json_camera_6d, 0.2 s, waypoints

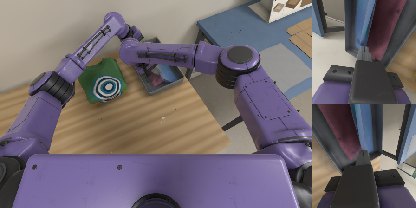R 9 -157 703, 46 13 88, 76 -57 -32, 2. L -66 -286 761, 46 13 88, -76 57 32, 2. Base. Head 0 66. Camera 657, 0 -41 -91
{"right": {"position": [0.009, -0.157, 0.703], "rotation": [-0.455, -0.814, 0.361, 0.761, -0.566, -0.317], "gripper": 0.002}, "left": {"position": [-0.066, -0.286, 0.761], "rotation": [0.457, 0.812, -0.364, -0.759, 0.569, 0.317], "gripper": 0.002}, "base": [0.000, 0.000, 0.000], "head": [0.002, 1.153]}

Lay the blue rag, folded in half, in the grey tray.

{"right": {"position": [-0.016, -0.134, 0.722], "rotation": [-0.456, -0.811, 0.366, 0.772, -0.565, -0.292], "gripper": 0.004}, "left": {"position": [-0.091, -0.263, 0.780], "rotation": [0.457, 0.812, -0.364, -0.772, 0.565, 0.291], "gripper": 0.004}, "base": [0.001, 0.000, 0.000], "head": [0.002, 1.151]}
